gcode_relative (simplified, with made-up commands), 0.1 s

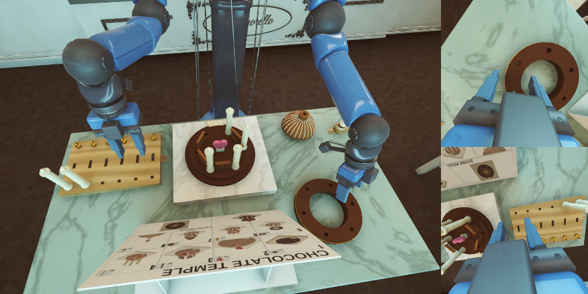R 580 -238 182, 21 4 -98, 17 -98 -1, 43. L 604 371 39, 26 22 -94, 64 -77 0, 66. Base. Camera 846 -6 635, -53 -2 -85, -4 100 1

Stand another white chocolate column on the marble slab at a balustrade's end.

T1 G91 G1 X2.6 Y-23.6 Z-3.1 A0.4 B-0.6 C0.0 S42.7
